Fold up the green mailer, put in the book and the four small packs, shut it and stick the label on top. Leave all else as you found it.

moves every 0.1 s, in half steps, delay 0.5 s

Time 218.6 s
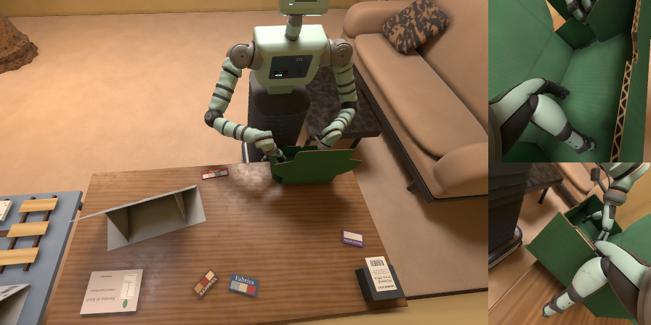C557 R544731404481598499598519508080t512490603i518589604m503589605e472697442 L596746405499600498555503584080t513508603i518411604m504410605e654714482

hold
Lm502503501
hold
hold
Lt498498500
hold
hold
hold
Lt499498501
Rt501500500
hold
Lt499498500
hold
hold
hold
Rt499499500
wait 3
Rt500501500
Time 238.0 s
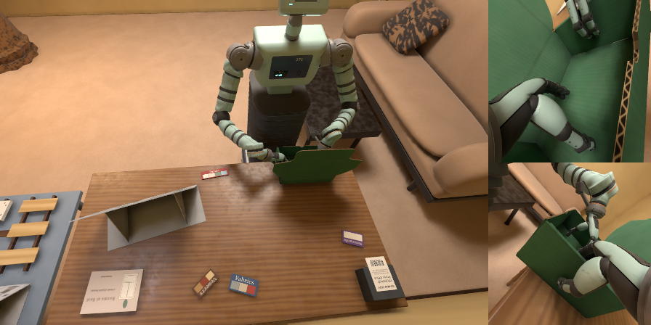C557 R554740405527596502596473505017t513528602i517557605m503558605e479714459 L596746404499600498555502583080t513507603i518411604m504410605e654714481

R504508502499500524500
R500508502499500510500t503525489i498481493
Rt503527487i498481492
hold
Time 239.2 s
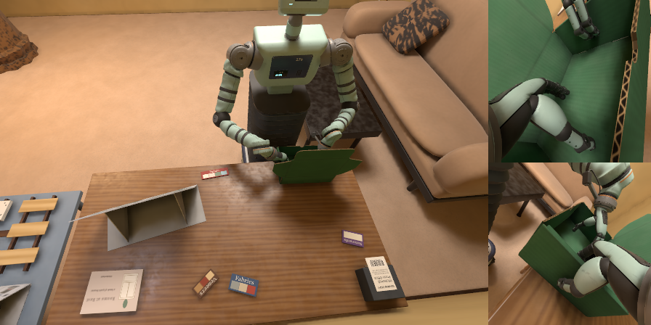C557 R554740405511599500599489506013t513528603i518553604m504553603e479711454 L596746405499600498555503583080t513507603i518411604m503410606e654714482

R502506502501500488500 Lt501498500
R506506500499500512500
R508506500499500526500e503488476
R510506503498498532500e506484468
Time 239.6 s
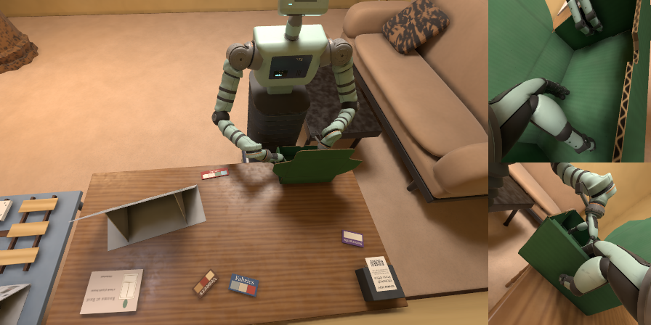C557 R553740405532595501594467505003t513533601i519548603m504549603e478714460 L596746404499600498555502584080t513508603i518411604m503411605e654714482

R510506503500498534500e506480464
R510506503500500534500
R508506502499500524500
R504506502499500510500
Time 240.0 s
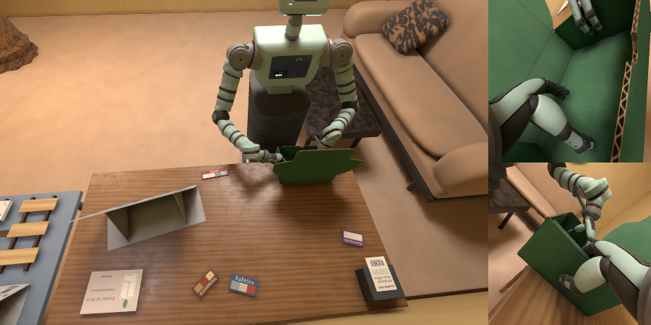C557 R553740405521598501598479505003t513533602i519548603m504549603e478713458 L596746405499600498555502584080t513508602i518411604m503410605e654714482

Lm502503502
hold
hold
hold
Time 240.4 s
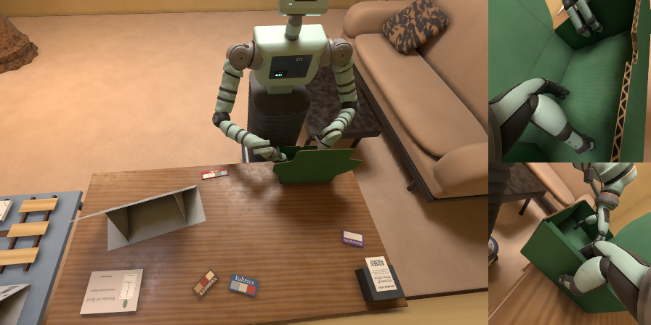C557 R553740405500600500600500505003t513531602i519547603m504548602e480709451 L596746405499600498555502584080t513508602i518411604m503410605e654714482

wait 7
Rt505531482i498482491m500492496
Lm501504501
hold
hold
hold
hold
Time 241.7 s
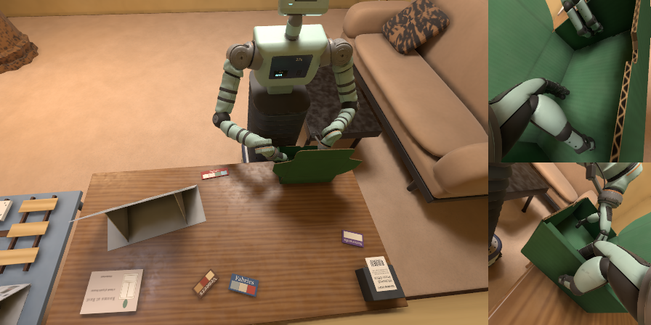C557 R553740405500600500600500505003t513531602i517547603m504547602e480709451 L596746405499600498555503584080t513507602i518411604m504410605e654714482

hold
hold
hold
Lm502504502
hold
Rt505530482i501483491m500491495 Lt502499500
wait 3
R504510498500500506500
R504516498499500512500
R504520500499500512500
R504522498499500512500
R502522498500500508500t506532481i501483491m500494498
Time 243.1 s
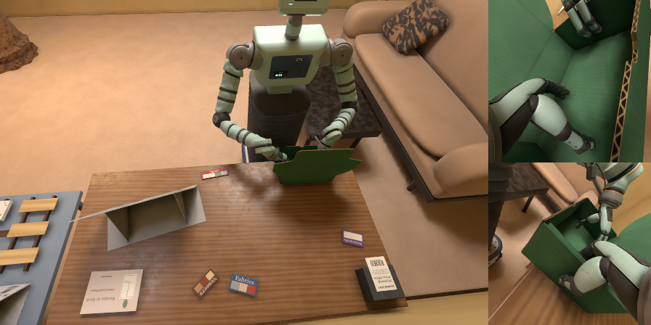C557 R553740405500600500600500505003t512531602i516547603m504547602e480709451 L596746405499600498555503584080t513508602i518411604m504410605e654714482

hold
Lm502505501
hold
hold
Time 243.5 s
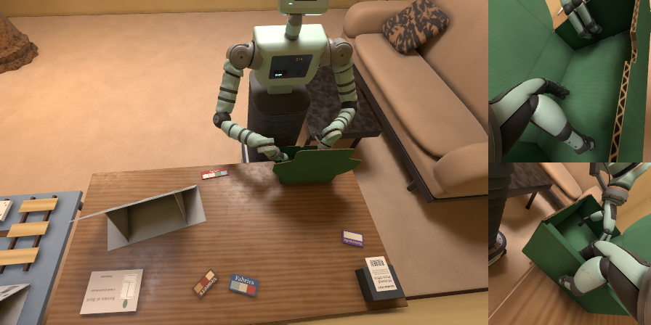C557 R554741405493600499600507506003t512530602i516545602m504546601e481708448 L596746405499600498555503584080t513507602i518411604m503410605e654714482

Lm502506502
hold
R498516498502500494500
R496512498503500482500
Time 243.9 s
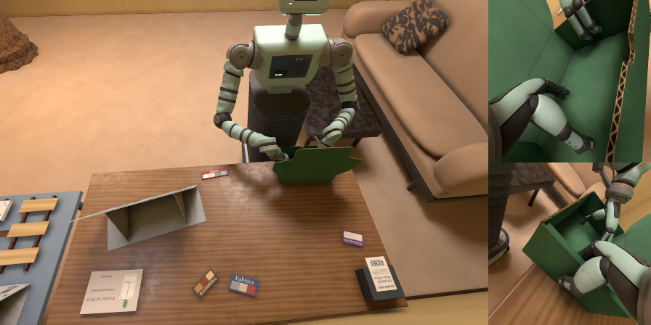C557 R554741405491600499599509505003t512530603i516545602m504546601e482708448 L596746405499600498555502584080t513507602i518411604m503410605e654714482

R494508498503500474500
R494506500501500472500
R496502500501502472500 Lt502499500
R496498498501502474500
R496498498501500486500t505531483i500481490m501492496 Lm501506502
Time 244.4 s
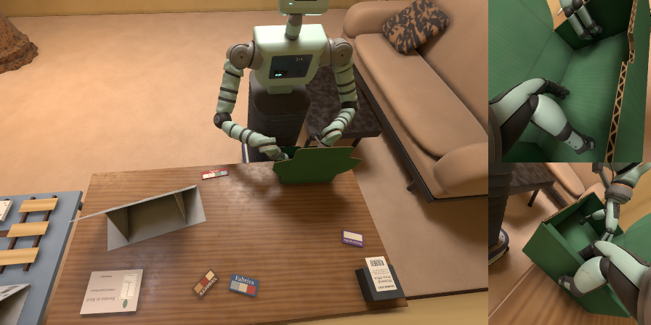C557 R554741405494600499600506506003t513530602i516545602m503546601e480709450 L596746405499600498555502584080t513507602i518411604m503410605e654714482

R496498500500500504500
R498502500499500518500t505529483i500479488m500490494
R502506500499500524500
R502512502499500528500
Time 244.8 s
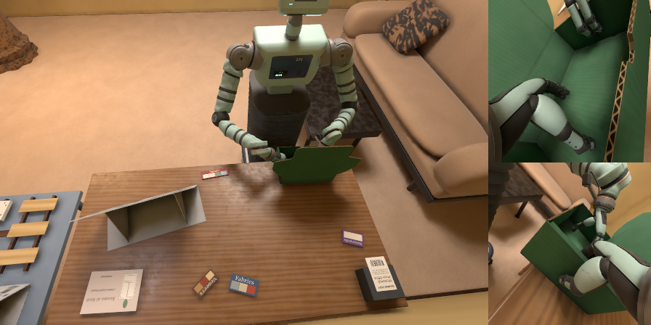C557 R553740405515599501599485505003t512531602i516547603m503548603e478712456 L596746404499600498555503584080t514508602i518411604m504410605e654714482

R502516500499500528500e515488475
R500516498499500520500
R498516500
hold
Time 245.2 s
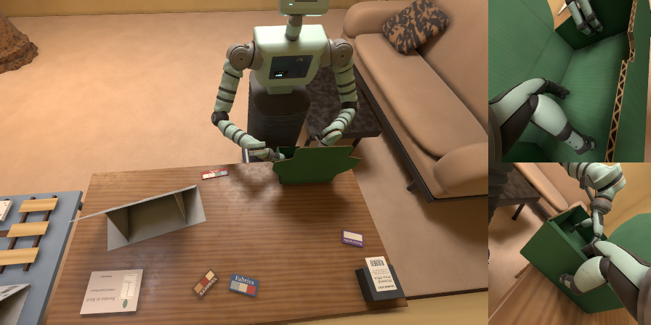C557 R553740405509600500599491505003t513533602i518548604m503549603e478710453 L596746404499600498555503583080t514508602i518411604m504410605e654714482

Ri499481490m502492497 Lm501507502
hold
Lm500508502
R496516500
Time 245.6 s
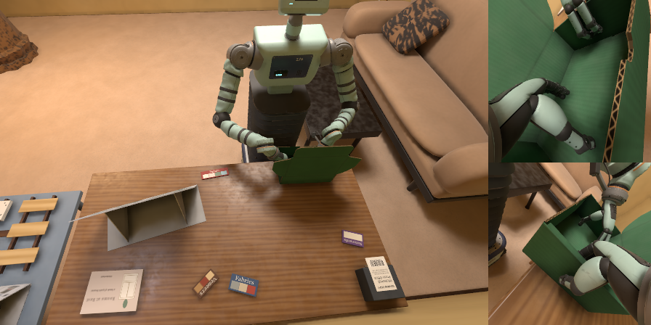C557 R553741405493600499600507505003t512531602i517547603m502548602e480708449 L596746405499600498555503583080t514507602i518411604m504409605e654714482

hold
hold
hold
hold
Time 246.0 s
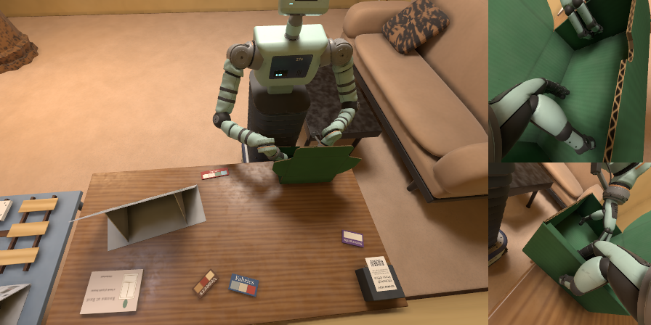C557 R553741405493600499600507505003t513531602i518547603m504547602e480708449 L596746405499600498555503583080t514507602i518411604m504410605e654714482

hold
hold
hold
Lt501499500
Rt505530483i498480489
hold
Lm501509501
Lm501509502
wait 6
Lt500499501m500509502
hold
hold
hold
hold
Lm501509502
hold
hold
hold
Rt504521491i499486494m500494498 L500482504t499488503i500508501m500508500
R496514502500502500500t501505499i500497499m500499500 L500446502t499484502i500514501m500511500
R494512502500504498500t500499500i500501500m500501500 L498424500t499484501i500515501m500510499
R494510502i501502500m500502500 L500420500i500513500m500512500
R496506502500502498500t500499499i500502500m500502500 L502430502500506498500t500493500i500513500m500512500
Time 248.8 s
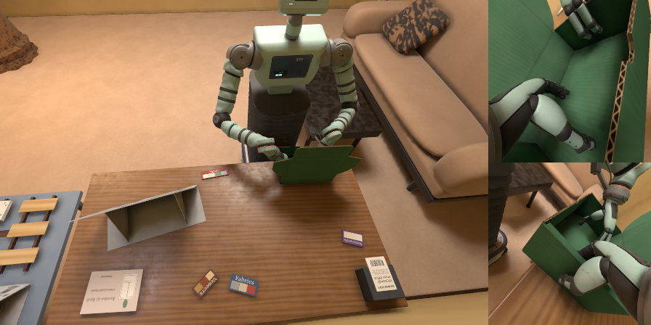C557 R553741405493600499600507505003t513531602i518547603m504547602e480708449 L596746404499600498555502583080t514507603i518411604m503410605e654714482

R496502504500502498500t500498500i500502500m500502500 L508444504500512500500t500494500i500505500m500512500e517474473
R498500504500504498500t500491500i500508501m500508501 L516464507502520500500t500499500i500505500m500505500e521476483
R500500504t500487501i501515502m500515502 L522478505500526500500t500498500i500503500m500504500
R500500504500502498500t500489501m500512502 L524490505500528500500t500496500i500505500m500502500
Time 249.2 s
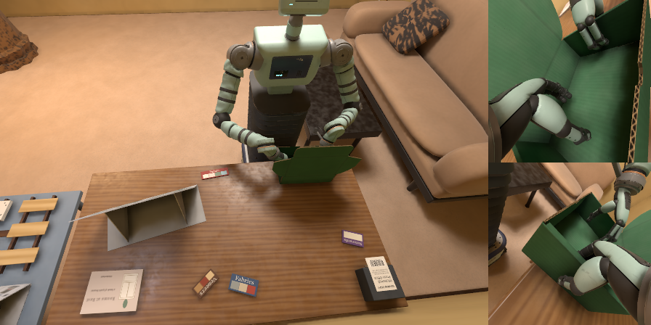C557 R553741405494600499600506503006t513529603i517548603m504549602e480709450 L596733405499600499555501584055t513492605i518426605m504423605e656710476

R498500502500502498500i500506501m500506501 L524500505502528500500t502478495i499514497m500508498
R498498502500502498500t500497501m500501501 L524502505502528500500t500497500i500502500m500501500
R498498502500504498500 L524500505500528500500t500504500i500497500
L524500505500528500500
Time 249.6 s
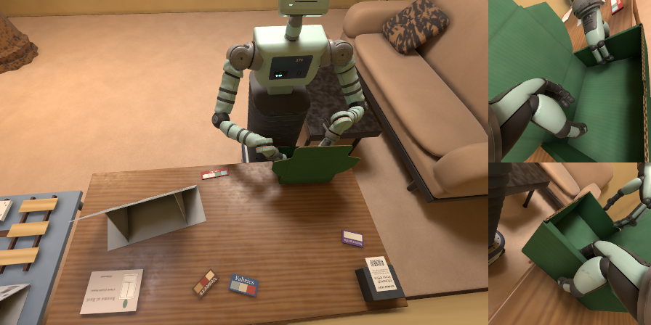C557 R552741405495600500600505501017t513524603i517554604m504554603e479709451 L599722405500600499565501576039t513487605i518435605m504435605e661705473

R498500502500502498500 L524502507500528500500i500496501
R498500502500502498500 L524502507500528500500
R498500502500502498500 L524500505500530500500e508488492
R498500502500504498500 L522500505500530500500
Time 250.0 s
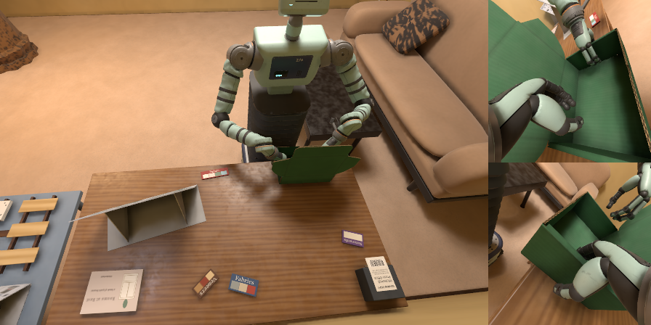C557 R552740405497600500600503499035t513515604i518563605m504563605e478709452 L605721406500600500581500558027t513479604i518441605m504438605e666701473

R498498502500504498500 L522502505500528500500
R498498502500502498500 L524500505500528500500
R500500504500502498500 L522500505502526500500
L512500505502516500500
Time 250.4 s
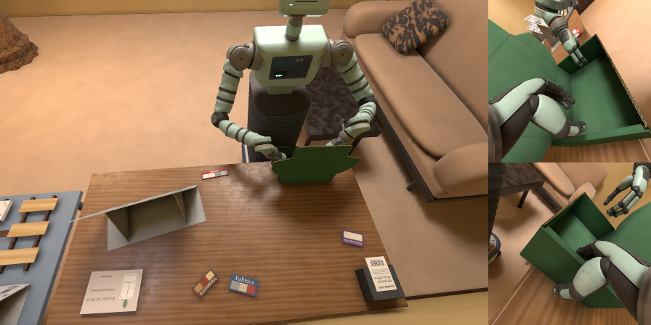C557 R552740405498600500600502498035t513515604i518563605m504563605e478709452 L610720407500600499591501541035t513484604i518437606m504437605e669699473

L504502502
L500502502500500498500
hold
hold
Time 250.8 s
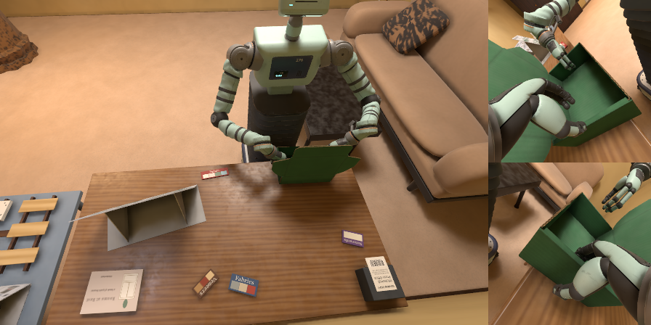C557 R552739405500600500600501495035t513515604i518563605m504563605e477710453 L615720408499600499598501520035t513484604i518437606m504437605e671696472

hold
R498502502
L498502504
R498502502
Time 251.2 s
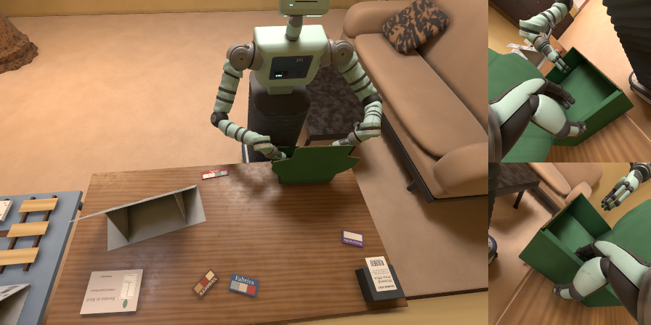C557 R552739405500600500600500495035t513515604i518563605m504563605e477710453 L616720408499600500599501515035t513484604i518437606m504437605e672695472

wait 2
R498500502 L498540502
R496500502 L498576502
R494502500 L506584502e473540523
L512578503
R498500502 L508548504
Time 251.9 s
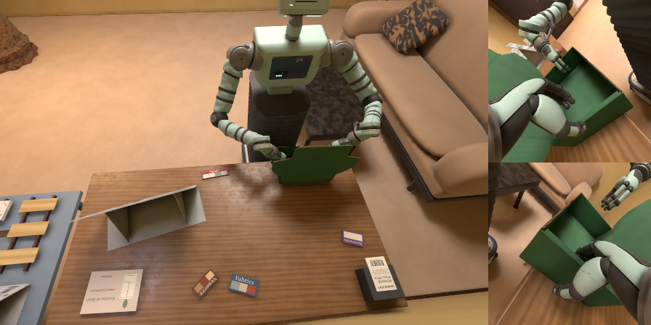C557 R552739405500600500600500495035t513515604i518563605m504563605e477710453 L616720409500600500599500515035t513484604i518437606m504437605e672695472

R498500502
L500502502
hold
L502502500
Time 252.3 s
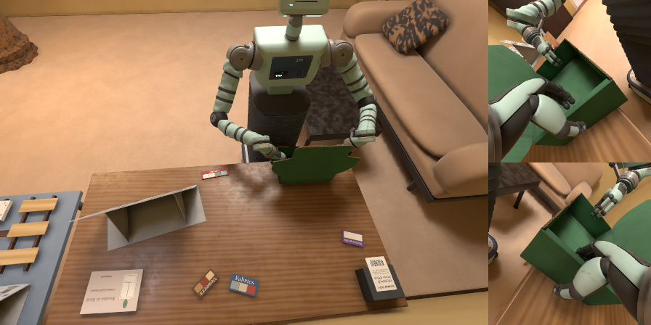C557 R551739405500600500600500495035t513515604i518563605m504563605e476709453 L617735409499600501599501515035t513484604i518437606m504437605e666703477

R494502502 L506500500
R488502501 L510500503
R486502501 L512502503
R486502499 L512502503
R490508499m499499500 L510506503
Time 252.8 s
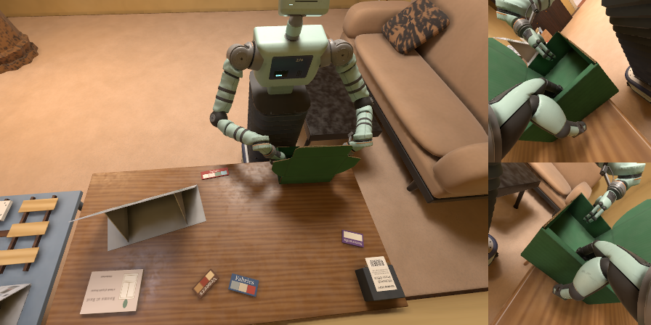C557 R551739405500600500600500495035t513515604i518563605m504563605e476709453 L618739409500600500599500515035t513484604i518437606m504437605e666704477

R494514502i500499500 L506508502
R496518502i500498500m499496499 L502510502i500503499m500505499
R496518500i500497500m500495499 L502512502i500504499m500506499
Rm500494499 L502510502i500505499m500507499
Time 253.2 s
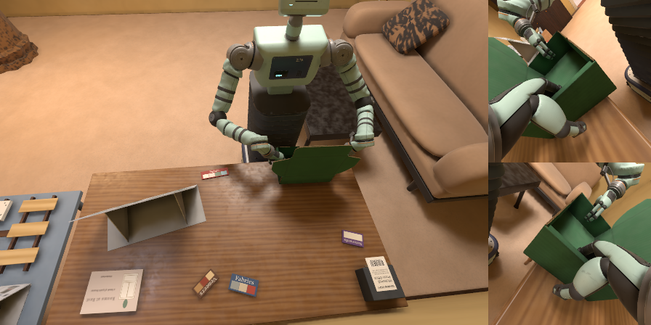C557 R549739405500600500600500495036t513515604i518564605m504565606e474709454 L620739409499600500599501515036t513484604i518436606m504435606e667703478

Ri500496500
Rm500493499 Li500505500m500507499
Ri500495500m500492499 Li500505500m500508499
R496506502i500495499 Li500506500
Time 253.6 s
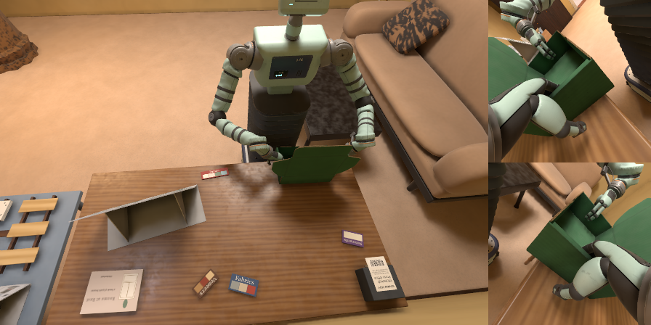C557 R548741405500600500600500495038t513515604i518566605m503567606e475710455 L620740409499600500599501515038t513485604i518434605m504433606e667704478

R496512502i500495499m501491498 Lm500509498
R496516500i500495499
R494518500 Li500506499m500509498
R492518502m500491498 Lm500509498
Ri499495500m500491499 Li499506499m500510498
